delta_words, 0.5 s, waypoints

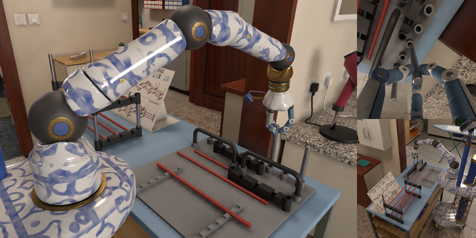R 334 389 826, 14 98 12, 73 -18 66, 9, tips 0 -12 145, 11 6 145, -11 7 145. Base. Camera 1366, 1 40 92, 100 -2 0

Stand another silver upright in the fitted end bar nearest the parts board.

R left 144 up 87 away 57 tipaway 0 open 5t500521487i473485479m526483479
